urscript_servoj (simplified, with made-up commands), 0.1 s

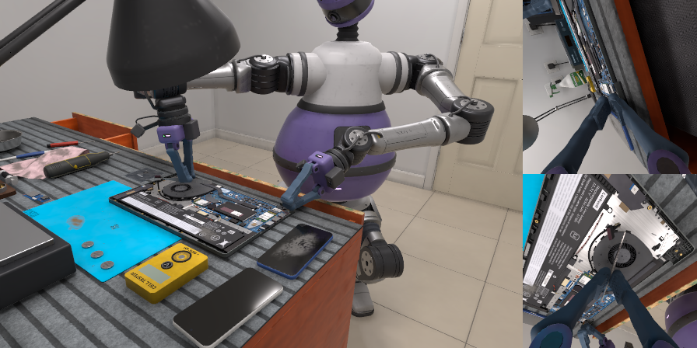R joints 71 84 -62 102 96 -94 -49, 421 -479 809, 5 13 -99, -93 37 0, 1. L joints 77 -5 -94 77 27 -29 147, 524 -267 784, 47 -79 -39, -20 33 -92, 0. Torso joints 40. Camera 1191 -418 1126, -92 13 -38, 13 99 1
right: servoj([1.2320, 1.4609, -1.0872, 1.7874, 1.6754, -1.6329, -0.8590])
right: rq_move(253)
left: servoj([1.3408, -0.0863, -1.6418, 1.3454, 0.4698, -0.4984, 2.5660])
left: rq_move(255)
set_torso([0.040])

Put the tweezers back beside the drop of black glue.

right: servoj([1.2519, 1.4545, -1.0675, 1.7814, 1.6836, -1.6713, -0.8538])
right: rq_move(255)
left: servoj([1.3394, -0.0881, -1.6472, 1.3385, 0.4722, -0.4975, 2.5636])
